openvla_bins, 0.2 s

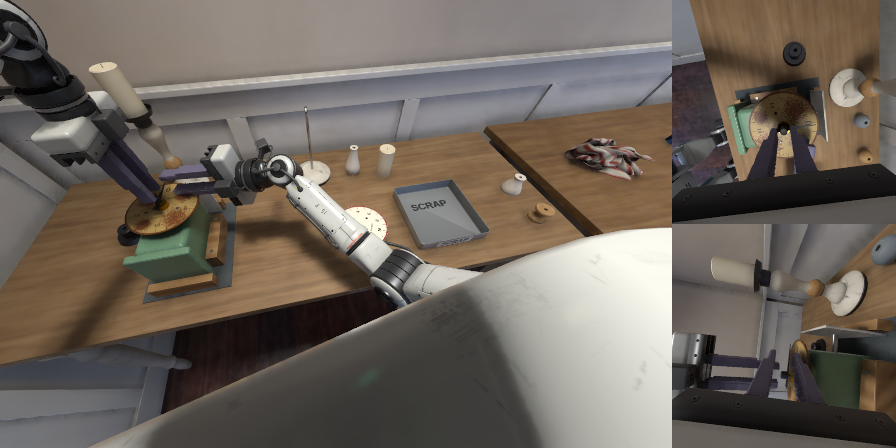R -357 -92 495, -99 4 16, 15 59 79, 30. L -384 -67 459, 0 59 81, -19 -79 58, 23. Base. Head -22 54. Camera 534, 0 -59 -81

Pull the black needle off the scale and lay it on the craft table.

117 129 131 128 128 128 60 127 133 135 128 128 128 46 128 128 128 128 128
